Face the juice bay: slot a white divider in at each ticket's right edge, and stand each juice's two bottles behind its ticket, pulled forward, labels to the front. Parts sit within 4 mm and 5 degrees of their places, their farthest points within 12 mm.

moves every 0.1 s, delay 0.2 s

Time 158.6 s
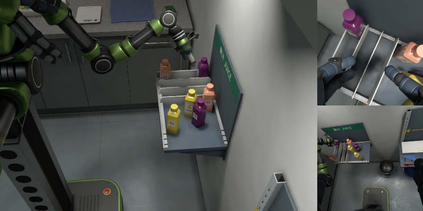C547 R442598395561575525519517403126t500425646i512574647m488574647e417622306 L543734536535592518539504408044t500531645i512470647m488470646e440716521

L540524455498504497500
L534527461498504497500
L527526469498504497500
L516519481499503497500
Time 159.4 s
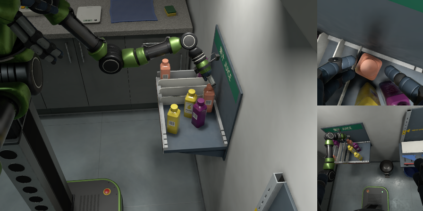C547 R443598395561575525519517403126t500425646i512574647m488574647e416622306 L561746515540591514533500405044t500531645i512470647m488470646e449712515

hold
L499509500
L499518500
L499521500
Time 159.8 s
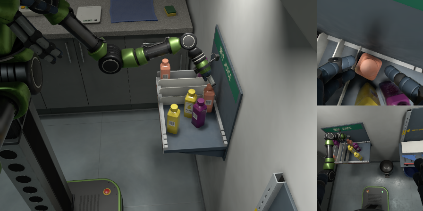C547 R442598395561575525519517403126t500425646i512574647m488574647e417622306 L561747515540591514533500405044t500531645i512470647m488470646e449712515

L499516501
L499510501
hold
hold
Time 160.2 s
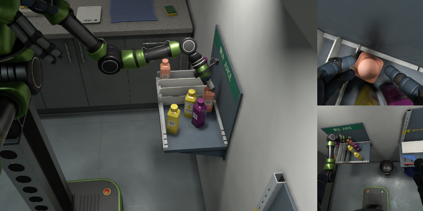C547 R443598395561575525519517403126t500425646i512574647m488574647e417622306 L562753515540591514533500405044t500531645i512470647m488470646e448712515

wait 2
Lt500492500i500508500m500508500
Lt500488500i500512500m500511500
Lt500488500i500512500m500511500
Lt500499500i500501500m500501500
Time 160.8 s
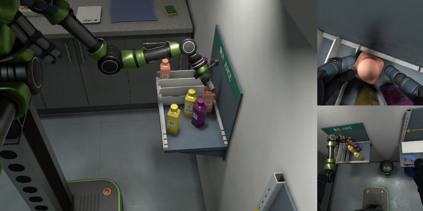C547 R443598395561575525519517403126t500425646i512574647m488574647e417622306 L562754515540591514533500405033t500525645i512475647m488475646e448712515

L498499501t500495497i500504498m500504498
Lt500488494i500509496m500509496
Lt500483493i500514495m500513496
hold
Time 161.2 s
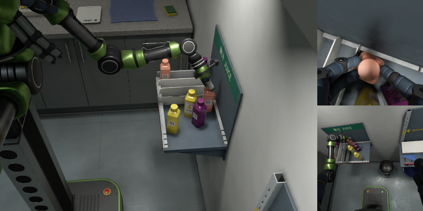C547 R443598395561575525519517403126t500425646i512574647m488574647e417622306 L561754515540591514533500405026t500521645i512478646m488478646e448712515

Lt500484494i500514495m500513496
Lm500513496
Li500514496
hold
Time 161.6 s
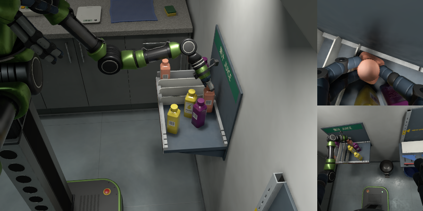C547 R443598395561575525519517403126t500425646i512574647m488574647e416622306 L561754515540591514533500405023t500520644i512479646m488479646e448712515

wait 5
L498498501
hold
hold
hold
L499491501
L499481501
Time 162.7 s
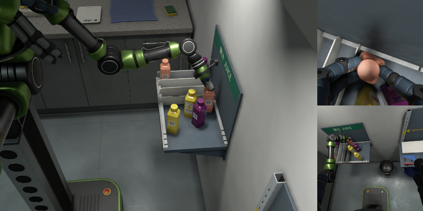C547 R443598395561575525519517403126t500425646i512574647m488574647e416622306 L561754515540591514533500405023t500520644i512479646m488479646e448713515

L498465502500499500500
L495453505500497499500
L487446515500495499500
L478447526501494498500
